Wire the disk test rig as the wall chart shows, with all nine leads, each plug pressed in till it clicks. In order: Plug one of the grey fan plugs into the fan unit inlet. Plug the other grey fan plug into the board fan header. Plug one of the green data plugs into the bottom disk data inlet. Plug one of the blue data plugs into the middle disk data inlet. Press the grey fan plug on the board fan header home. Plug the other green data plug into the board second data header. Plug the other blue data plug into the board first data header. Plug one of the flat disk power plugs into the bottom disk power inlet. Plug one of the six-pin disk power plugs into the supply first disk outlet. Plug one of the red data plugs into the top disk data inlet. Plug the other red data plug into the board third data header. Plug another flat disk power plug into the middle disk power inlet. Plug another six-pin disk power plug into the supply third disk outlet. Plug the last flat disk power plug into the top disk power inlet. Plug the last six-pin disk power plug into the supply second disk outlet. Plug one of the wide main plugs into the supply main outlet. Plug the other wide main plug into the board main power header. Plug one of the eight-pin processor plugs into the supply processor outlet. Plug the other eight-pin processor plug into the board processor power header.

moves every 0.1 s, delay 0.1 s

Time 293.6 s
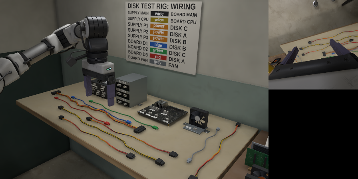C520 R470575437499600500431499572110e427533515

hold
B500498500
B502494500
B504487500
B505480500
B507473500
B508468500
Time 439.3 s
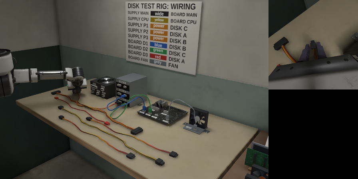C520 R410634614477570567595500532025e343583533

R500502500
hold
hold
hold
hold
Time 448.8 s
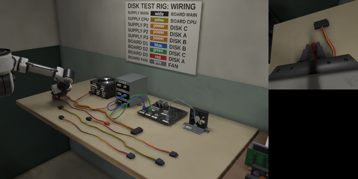C520 R383634591449571549570500572023e334561531

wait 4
R500503500499500499477
hold
R500502500
R500502500500500500500
hold
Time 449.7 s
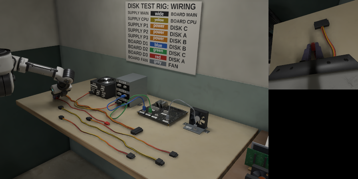C520 R383634591449571549570500572014e334561531

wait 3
R501490500500501500500
R502476499500503500500
R508461496500508500500
R515456491500514500500
R528457485500519500500e493468491
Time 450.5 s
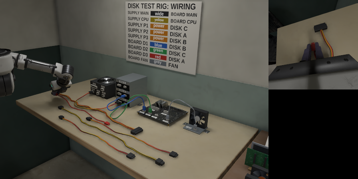C520 R385624590453571552575500566014e331553528

R538462480500522500500
R548469475500523500500
R552475473500524500500
R555481471500524500500
R556484471500523500500
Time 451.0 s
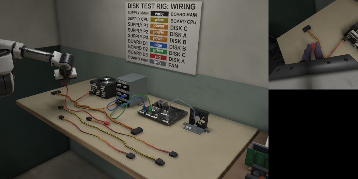C520 R406607578477571566594500533014e333543528

R557487470499523500500e521491509
R558488470499523500500e523491510
R557489470500523499500e524494510
R558490470500524499500e524497510
R557492470500524499500e524499510
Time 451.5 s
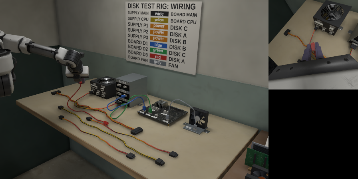C520 R434601563504571570600500494014e345539533

R558493470500525500500e527499510
R558494471500525500500e528500510
R558496472500525500500e529501509
R558499474500526499500
R555504480500526499500
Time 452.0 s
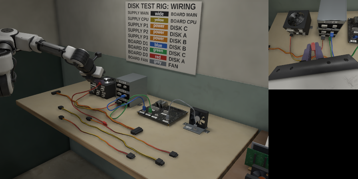C520 R463598548533571562588500453014e360540537

R544513498500520499500
R533520514500512499500
R522519520499505500500
R514512517500502500500
R507505510
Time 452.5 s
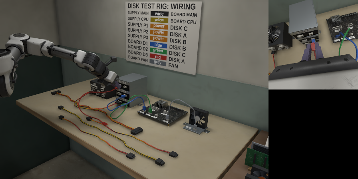C520 R482604549547572551574499433014e367546540

hold
hold
R499500501
hold
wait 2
R503502505
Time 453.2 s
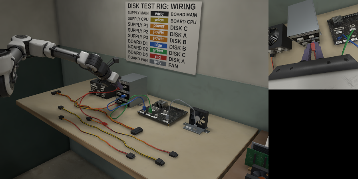C520 R483605551548571552574500433014e367547541

R505503509499500500500
R507503510
R506501508
R506500506
R505500506
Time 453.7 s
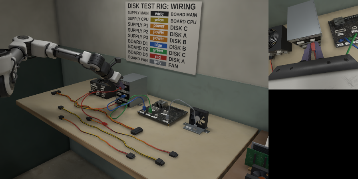C520 R485606555548572551574499433014e369548541

R505500506
R505501507
R506501507
R506502508
R505502508
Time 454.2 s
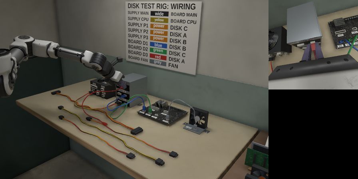C520 R487606556547572550574499432014e371548541

R503501505
R502501503
R500501501
hold
hold
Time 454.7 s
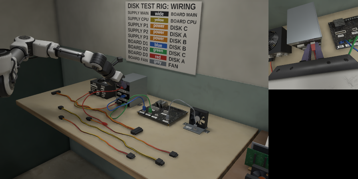C520 R487606556548572551574499432014e371548541

R500500500
hold
hold
hold
R500500500500500500510
R500500500500500500509
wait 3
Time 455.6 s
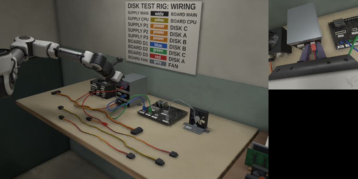C520 R487606556548571551574499432023e371548541

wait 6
R495493496500496500500
R491487491500490500500
R490484489500482499500
R491487489500475498500
R491491490500469498500
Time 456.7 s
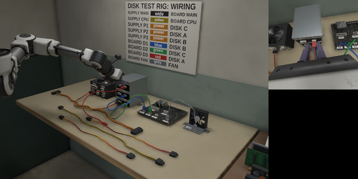C520 R483601553537571560587498450023e375545541

R491493491500466498500e542494498
R491495492500464498500e544496497
R491497492500464498500e544497495
R490498492501464498500e544491491
R490499492502464498500e542482487
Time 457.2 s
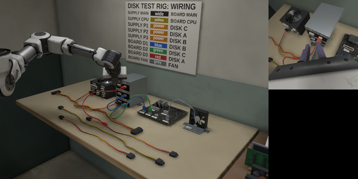C520 R478598549499570571600494507023e395543539

R490498492502463498500e539480485
R490499491501463498500e536482484
R489500491501464499500e533485483
R489501492502465499500e529488484
R490500492502465499500e526490485
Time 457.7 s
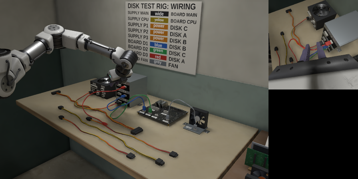C520 R473598545458568560576491564023e412534531

R490500492502464499500e524494487
R489501492502464499500e520495488
R489502492503464500500e518493487
R489501492503465500500e516491487
R490501492502465500500e513493489
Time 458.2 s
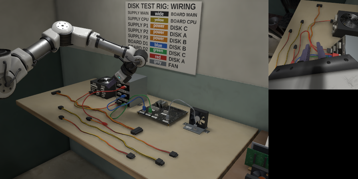C520 R468598541430566528525486596023e422530524

R490502492502464500500e509496492
R490502492502464501500e507498495
R489502492502465501500e502497498
R489501493502465501500e496500503
R489501493501464501500e490503508
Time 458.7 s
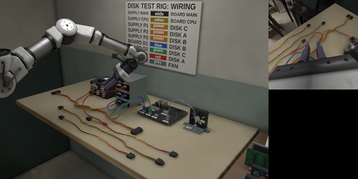C520 R462599537426565485466481592023e424529522

R490502493501464502500e482507514
R490503493501464502500e472512521
R489503492501464502500e462514525
R489503492500464502500e454517526
R490502493500464502500e449519525
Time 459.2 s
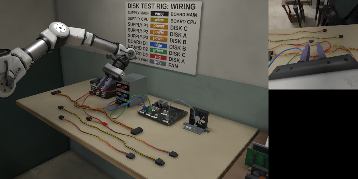C520 R457600533446564445419478555023e410534532

R490503493500464502500e444519522
R490503493499464502500e439521519
R490503493499464502500e436521514
R490504493499464502500e435520509
R490505493499464502500e432524504
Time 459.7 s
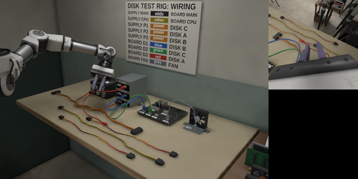C520 R452602530485562423403474498023e380544541

R491505494498464502500e430530499
R491507494498464502500e429536493
R491507494498464501500e432538487
R492509494498464501500e433533480
R493510495498465501500e440519476
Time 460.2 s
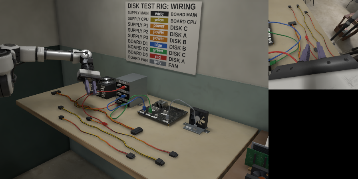C520 R448605526531560426423470443023e346560537

R494512496498469501500
R495514498498474500500
R497515499499481500500
R498515500499488500500
R499510500500494500500
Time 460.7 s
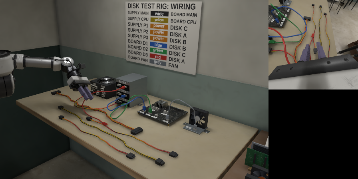C520 R446612525557559443452468418023e328563527

R500505500
hold
hold
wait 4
R506506494499501499511
R514512487498502498500
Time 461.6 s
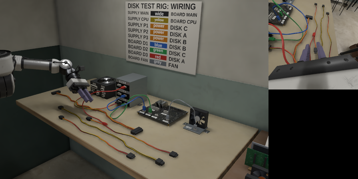C520 R447613524559559444453468418023e328564527

R522519480498503498500
R526521476498503498500
R528523474498502498500
R527523473499501498500e523514511
R524521476500501499500e521509510
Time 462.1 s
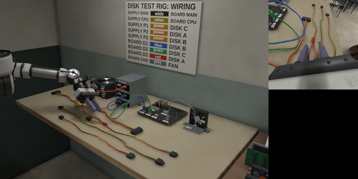C520 R459624513558555440449467421034e337573532

R520518480e518508508
R516516484e515508506
R512513488e513505505
R508510492e509505503
R505506495e504505501
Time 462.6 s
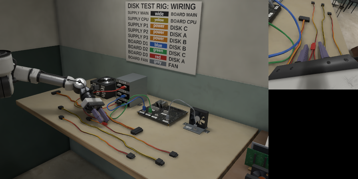C520 R466631505558555439448467421034e345576536

R502504498499500499500e501503500
Re502500501
hold
hold
hold
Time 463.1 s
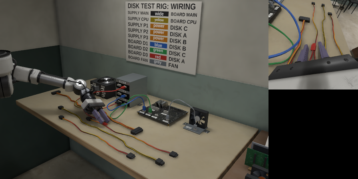C520 R467631505559553439448468421034e345576536

hold
hold
R502503498500500501466
R502502498
hold
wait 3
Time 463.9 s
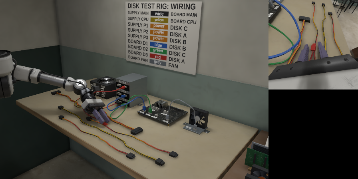C520 R467632504558554439448467421018e345576536

hold
hold
hold
hold
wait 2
R492493507
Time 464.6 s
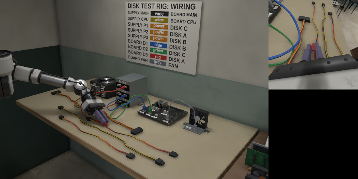C520 R467632504558554439448467421014e345576536

R484484516
R475474525
R471467530500501500500
R466461536501503501500
R464457538502506503500
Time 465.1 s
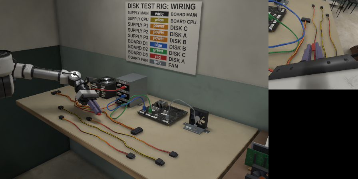C520 R455619517557555439448467421014e335570531

R468457535506512506500
R479460528510519508500e520459510
R499471516514525510500e543456519
R517482504517528511500
R530491495518529511500
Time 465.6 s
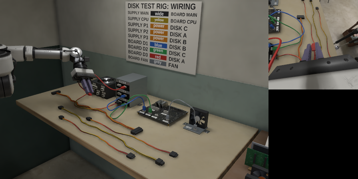C520 R449602528529572437428472436014e346552536

R536493492519529509500
R540495490520528507500
R541496489521528506500e571470500
R542497488522527504500e567473495
R542496488522527502500e563477490
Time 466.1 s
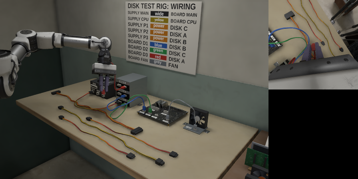C520 R468600524492592461407479469014e382538539

R542496487522527500500e556489490
R542497487522527499500e552496489
R543497487522527496500
R543497488522527495500e541497487
R543497488522527493500e535500488
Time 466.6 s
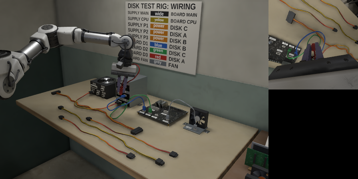C520 R489598517487599503401487509014e407534533

R542498488522527491500e529501489
R542498489521527488500e522507493
R542499490520526487500e516507495
R542503492519526485500
R541509496518525484500
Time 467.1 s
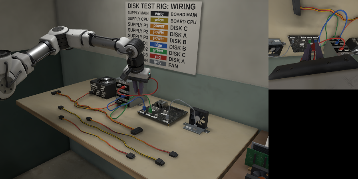C520 R510598512516591538413495549014e419537529

R536526507514521486500
R531544517509515489500e503524506
R525552523504508494500
R520546522501504497500
R514535517500501499500
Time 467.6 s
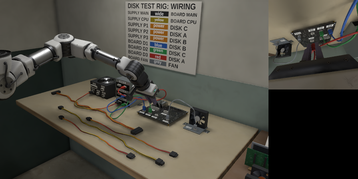C520 R525616518539581544426499568014e422548530

R509524513
R504513507
hold
hold
hold
hold
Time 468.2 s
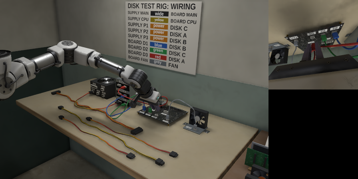C520 R527623522540581544426500568014e423553530

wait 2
R499506500e500500500
R498512499e500501500
R498513499
R499511500
R500508500
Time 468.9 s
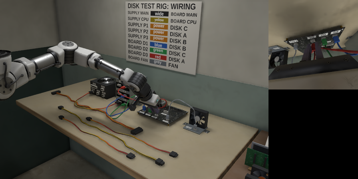C520 R527627521540581544426500568014e423554530

R500508500
R501508501
R501510501
R501512501499500500500
R501514502
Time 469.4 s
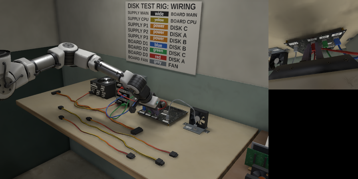C520 R527628521541580544426500567014e424555530

hold
hold
R500505501
R500502501
R500501501
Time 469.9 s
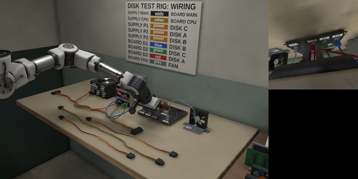C520 R527630521541580544426501568014e423556531

hold
hold
R500501501500500500510
hold
hold
hold
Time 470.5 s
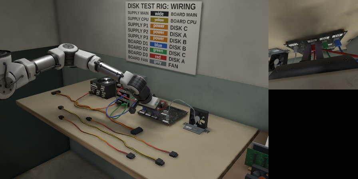C520 R527630522540581543426501568024e423556531

R499496497
R496489494
R494483491e497487500
R494481488500500499500e498485499
R500482483
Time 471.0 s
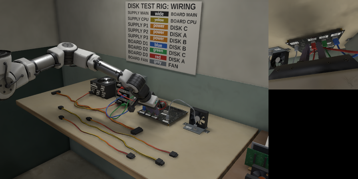C520 R525625519540581543426501568024e422552531

R509486477
R518489473
R522491472e526497483
R517493478
R509496488
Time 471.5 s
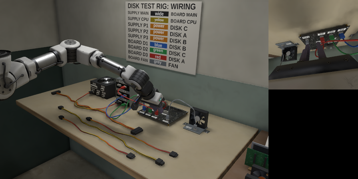C520 R531619507541580543426501568024e431550525

hold
hold
hold
hold
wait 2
R495490495500500500508
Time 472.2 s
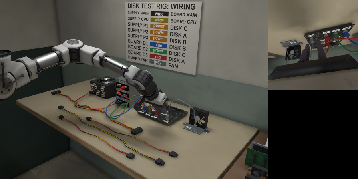C520 R532618506541580543426501568024e432550524

R490478489500501500500
R485464483499504501500e489478502
R482459481498508502500e484475504
R483460480497517505500e477477508
R486468482495526507500e473486512
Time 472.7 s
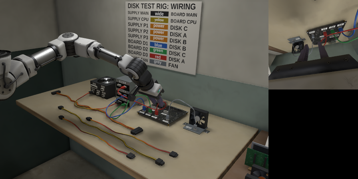C520 R525603498543582537435501576032e425541526

R491479485495532509500e477496512
R496489487495534510500e485505510
R499496487496534510500e495511506
R500500487497534511500e501513503
R501501487499534511500e508512499
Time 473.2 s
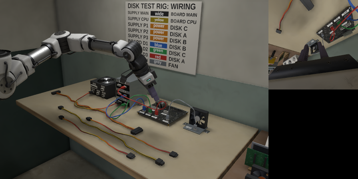C520 R523597491540591505486500599032e419543530

R502502487500534511500e515511495
R502502486502534510500e519510492
R502503486503534510500e522508489
R502504486504534510500e525507486
R503504486505534510500e526503483
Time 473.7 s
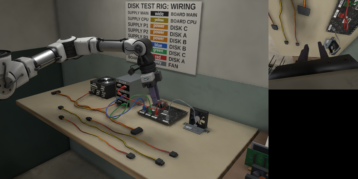C520 R524598484521597490543500590032e428547526

R502504486506534509500e527501481
R502504486508534508500e525499480
R502505486509534507500e525499479
R503505486509534506500e523498479
R503504486510534505500e520497480
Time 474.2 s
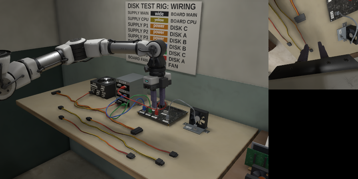C520 R525600477502600496586500551032e441547516

R503504487510531504500e516497482
R502503491507520503500
R501501497503508501500
hold
hold
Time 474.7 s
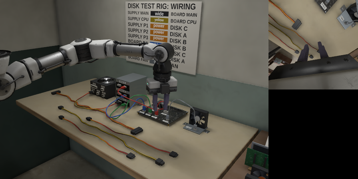C520 R525601473498600505597500523032e445547511

hold
R501502493504513501500
R501505487508526501500
R502506483510534500500e508495489
R502505486511534499500e505493492
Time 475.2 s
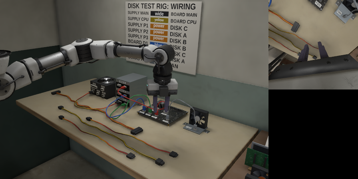C520 R526603469501599513600500495032e447546508

R502504487511534498500e503493494
R502505486511534497500e500495498
R503506486510534495500e498496501
R503505487509534494500e495496505
R502506488508533493500e492496508
